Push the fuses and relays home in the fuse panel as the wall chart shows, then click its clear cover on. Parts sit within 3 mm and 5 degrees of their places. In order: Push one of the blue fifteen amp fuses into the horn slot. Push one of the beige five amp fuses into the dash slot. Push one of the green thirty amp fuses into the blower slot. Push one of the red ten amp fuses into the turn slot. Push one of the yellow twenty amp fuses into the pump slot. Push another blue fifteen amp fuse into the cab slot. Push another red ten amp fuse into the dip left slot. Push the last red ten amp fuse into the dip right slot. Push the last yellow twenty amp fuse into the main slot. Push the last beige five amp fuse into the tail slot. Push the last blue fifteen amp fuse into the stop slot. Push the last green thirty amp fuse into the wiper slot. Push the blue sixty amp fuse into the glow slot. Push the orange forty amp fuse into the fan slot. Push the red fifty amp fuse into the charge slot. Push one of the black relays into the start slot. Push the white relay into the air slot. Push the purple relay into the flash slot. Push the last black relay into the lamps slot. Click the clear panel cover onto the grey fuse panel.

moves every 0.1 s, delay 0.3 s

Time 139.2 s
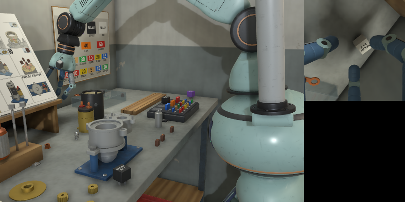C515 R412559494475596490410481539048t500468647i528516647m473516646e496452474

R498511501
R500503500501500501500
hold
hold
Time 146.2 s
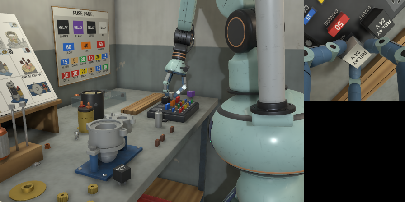C515 R521569536478596480403482518029t500480646i520512646m479513646e542435505

R500499499
R500497499t500497500
R500488500t500498500m501499500
R500480500t500498500
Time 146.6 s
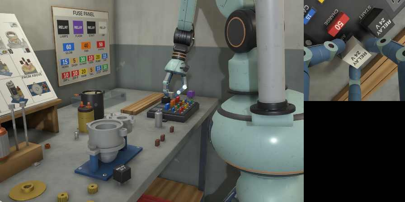C515 R521569536479596480403482518034t500477646i521513647m477514646e542435505

R499484499504500496500
R498493498508500492500
R498497498509500491500
R498498498508500491500
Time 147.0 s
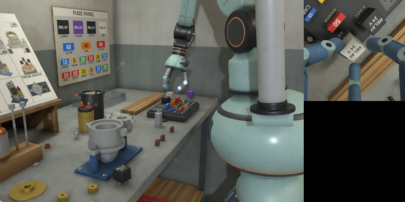C515 R521563536479596481403483518037t500474646i523514647m477514646e543432502

R498499498509500490500
R498499498508500491500m499500500
R498499499505500495500
hold
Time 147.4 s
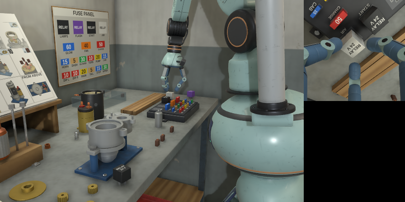C515 R521562535493600493402494517038t500473646i523514647m477514646e540428494

hold
Rt500506500i495496500m504497500
Rt500512500i490494500m510494500
hold
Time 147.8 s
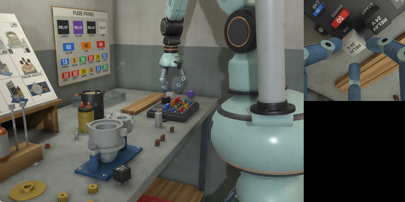C515 R520562535500600500401500516038t500473646i523514647m476514646e538427491

Rt500505500i495497499m504498500
Ri498499499
Rt500506498i492495496m507496497
Rt500501500i499499500m503499500
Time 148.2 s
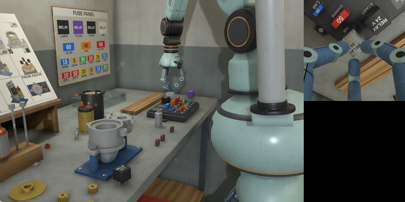C515 R520562535500600500401500516018t500484647i515509647m484509646e538427491

R500503500t500507497i492496496m508495496
R500506500t500498501i503502502m499501502
R500507500
R500507500m497502502
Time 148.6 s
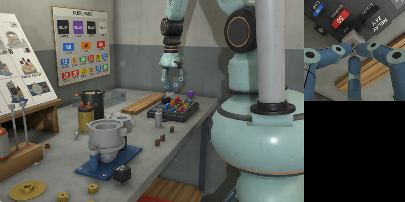C515 R520562535500600500401500516010t500487646i511506645m488507645e538427491

R500508500t500498501
R500509500m498501501
R500511500t500497501i503502501
R500513500i503502502m497501501
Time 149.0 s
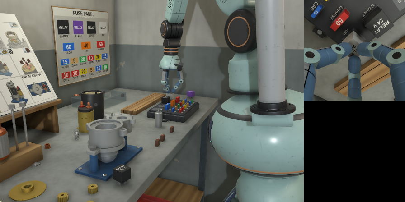C515 R520565535500600500401500516010t500487646i511506646m489507646e537428493

R500515500t500496502i504502502
R500513500m496501502
R500514501t500497502i502501502m498500502
R500514501500500500500t500502499i495497498m505496498
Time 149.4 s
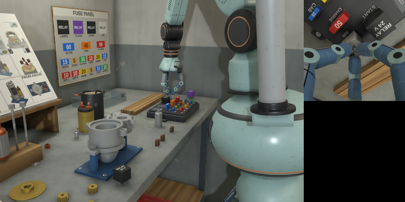C515 R520567535500600500401500516010t500487645i511507645m489507645e536429494

Rt500508496i488493493m512492493
Rt500512494i483490490m516490490
R499510500t500509496i487492491m513492491
R499501500t500502499i494496496m506496496
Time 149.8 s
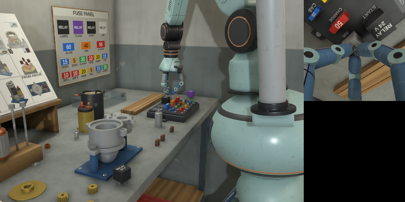C515 R521567535500600500401500516009t500488644i511507645m490507645e536430494

R499492500t500491503i506504502m494504502
R499483500t500483505i515509505m485509505
R500479499i515509505m485509505
R501487499m489506503
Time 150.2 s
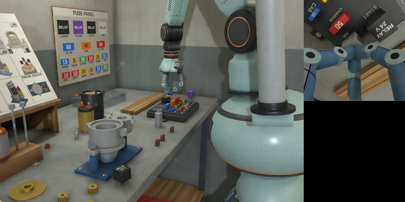C515 R521567535500600500401500516000t500492642i506503642m494503642e536430495

Rt500496501
R500500501
hold
R501499502
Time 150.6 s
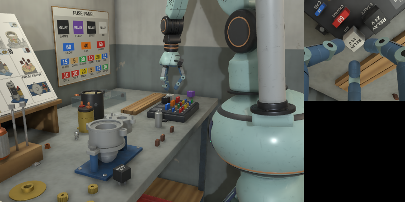C515 R521561535500600500401500516030t500477646i520511646m480511646e539426490

R508497510
R516495521500499499500t500495500i505503500m495503500
R523498531501496499500t500493500i506504500m494504500
R527503537502493498500
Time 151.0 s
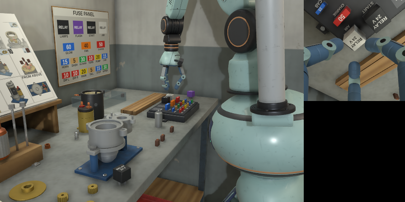C515 R521560536500600500401500516034t500475647i522512647m479512647e539426490

R529506539502490497500
R529506539502489496500
R529505538502489495500
R529506537502489496500
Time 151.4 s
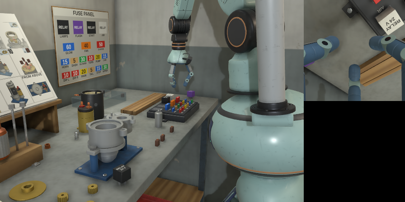C515 R532560550502600501400502509047t500468647i527516647m473516647e542428496

R526507534502491497500
R520508527501494497500
R512512517501496498500
R505514507
